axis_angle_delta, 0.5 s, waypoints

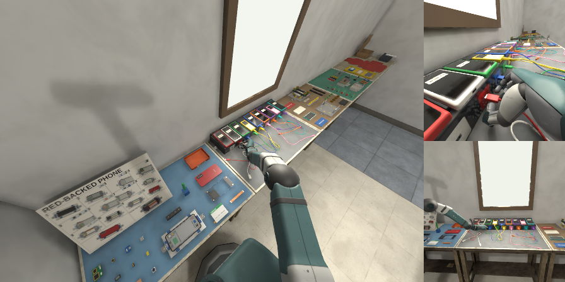R 560 612 18, -4 73 -68, 100 8 3, 16, tips 17 25 107, 17 69 108, 7 44 72. Base. Head 52 50. Camera -13 234 825, 40 51 -77, 79 -62 0

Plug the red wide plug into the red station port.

position: 0.0 -1.4 -0.1; rotation: 0.11 0.17 -0.98 0.8; gripper: 1.6; thumb: 0.0 0.0 0.0; index: 0.0 0.0 0.0; middle: -0.1 0.0 0.4
base: 0.0 0.0 0.0
